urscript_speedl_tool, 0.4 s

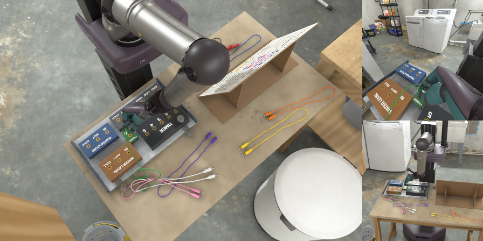R -245 1072 415, -33 81 -48, -83 0 56, 0, tips 12 37 125, 15 58 127, 7 45 63, -10 43 56, -22 41 51. Base. Camera 1149, -5 92 38, 100 5 0

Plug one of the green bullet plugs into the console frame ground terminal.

speedl(in_tool([0.000, 0.000, 0.000, 0.00, 0.00, 0.00]), a=5)
rq_move(255)
set_thumb([0.000, 0.000, 0.000])
set_index([0.000, 0.000, 0.000])
set_middle([0.000, 0.000, 0.004])
set_ring([0.000, -0.003, 0.005])
set_little([0.001, 0.000, 0.005])
set_base([0.000, 0.000, 0.000])
